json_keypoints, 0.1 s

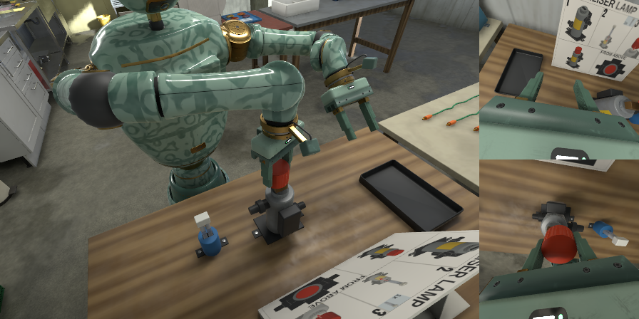R 524 42 228, 2 -2 -100, 17 -99 2, 54. L 563 284 249, 75 -13 -65, -17 -99 0, 60. Base. Camera 798 -211 637, -62 36 -70, 57 82 -8
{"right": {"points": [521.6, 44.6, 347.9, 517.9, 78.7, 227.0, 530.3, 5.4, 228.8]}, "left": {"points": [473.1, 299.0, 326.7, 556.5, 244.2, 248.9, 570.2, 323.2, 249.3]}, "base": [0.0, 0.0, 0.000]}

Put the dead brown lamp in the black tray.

{"right": {"points": [509.7, 8.0, 361.6, 515.6, 33.8, 240.3, 526.2, -29.6, 244.4]}, "left": {"points": [469.0, 285.6, 326.0, 552.4, 230.9, 248.2, 566.1, 309.8, 248.7]}, "base": [0.1, 0.1, 0.000]}
